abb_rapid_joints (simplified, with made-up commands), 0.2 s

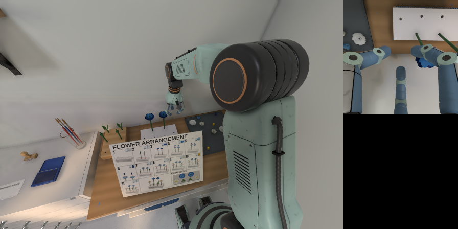R joints -4 20 90 0 60 -53, 509 40 1030, 3 1 -100, 54 84 3, 38, tips 0 -27 146, 24 13 146, -23 14 146. Torso joints 259. Base. Camera 50 187 1509, 66 -20 -72, -28 -96 0
MoveAbsJ [-4.2,19.9,90.2,0.1,59.8,-53.2], v10, fine, tool0;
g_MoveTo 37.9;
Set_thumb [0.0,-26.9,146.3];
Set_index [23.7,13.5,146.3];
Set_middle [-23.1,13.6,146.4];
Set_torso [259.5];
Set_base [0.0,0.0,0.0];

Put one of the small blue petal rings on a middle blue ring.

MoveAbsJ [0.5,21.6,92.9,0.8,55.0,-51.0], v300, fine, tool0;
g_MoveTo 37.6;
Set_thumb [0.0,-26.7,146.0];
Set_index [23.6,13.6,146.8];
Set_middle [-23.1,13.8,146.3];
Set_base [0.0,0.2,0.0];
